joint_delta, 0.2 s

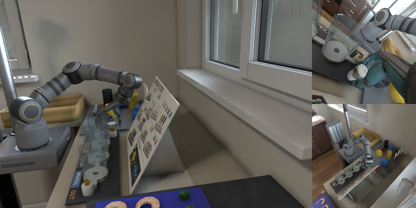R joints 138 -60 103 86 44 116 154, 409 -26 70, 0 0 -100, -97 26 0, 55, tips 12 6 105, 18 73 105, 3 73 105. Torso joints 442. Base. Camera 484 -1009 449, 12 95 -29, 99 -14 -5

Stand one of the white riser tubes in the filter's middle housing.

R500505503500497499503499t500500500i500501500m500500500 T514 B500500500
